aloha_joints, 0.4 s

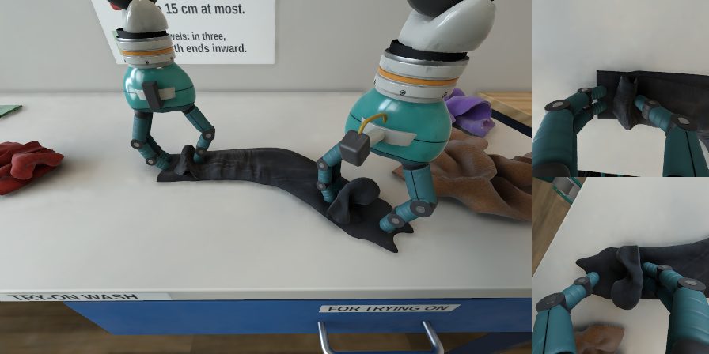R joints 73 51 -76 113 75 -81 34, 386 -125 839, 0 1 -100, 72 69 1, 60, tips 0 -39 146, 12 37 146, -12 38 146. L joints 80 46 -79 87 -97 77 -24, 495 145 838, 0 0 -100, 14 -99 0, 38, tips 0 28 145, 12 -27 146, -12 -27 146. Torso joints 483. Base. Head 0 40. Camera 192 0 1048, 77 0 -64, 0 -100 0
[1.398, 0.798, -1.384, 1.516, -1.687, 1.337, -0.418, 0.30, 0.000, 0.028, 0.145, 0.012, -0.027, 0.146, -0.012, -0.027, 0.146, 1.280, 0.882, -1.319, 1.968, 1.307, -1.415, 0.600, 0.47, 0.000, -0.039, 0.146, 0.012, 0.037, 0.146, -0.012, 0.038, 0.146, 0.483, 0.000, 0.000, 0.000, -0.001, 0.700]

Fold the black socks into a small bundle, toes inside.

[1.402, 0.791, -1.388, 1.514, -1.692, 1.341, -0.411, 0.24, 0.000, 0.024, 0.145, 0.012, -0.023, 0.146, -0.012, -0.023, 0.146, 1.286, 0.872, -1.321, 1.956, 1.311, -1.421, 0.597, 0.39, 0.000, -0.034, 0.146, 0.012, 0.032, 0.146, -0.012, 0.033, 0.147, 0.482, 0.000, 0.000, 0.000, -0.001, 0.699]
